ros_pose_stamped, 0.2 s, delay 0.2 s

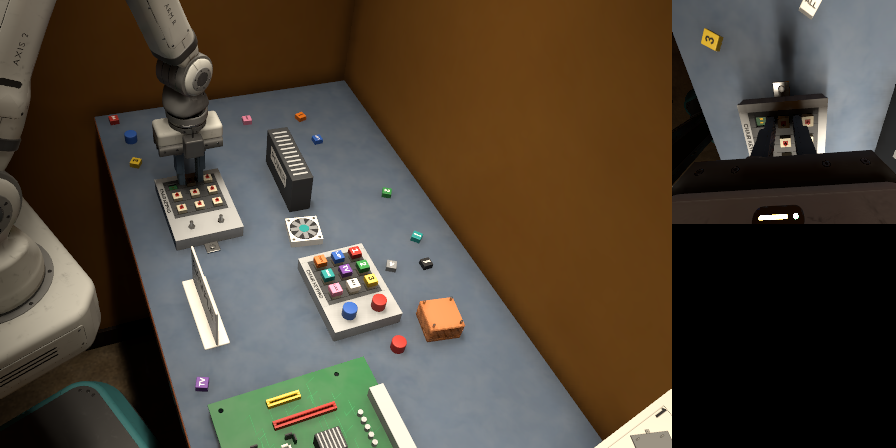R 441 75 46, 0 -1 -100, 94 -33 0, 22. Camera -57 -707 880, 54 45 -71, 73 -68 12
pose: {position: {x: 0.4409, y: 0.0747, z: 0.0457}, orientation: {x: 0.817, y: 0.577, z: -0.003, w: 0.002}}
gripper: {position: 0.0224}

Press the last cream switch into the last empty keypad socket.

pose: {position: {x: 0.4575, y: 0.1071, z: 0.0672}, orientation: {x: 0.791, y: 0.612, z: 0.003, w: -0.003}}
gripper: {position: 0.0304}
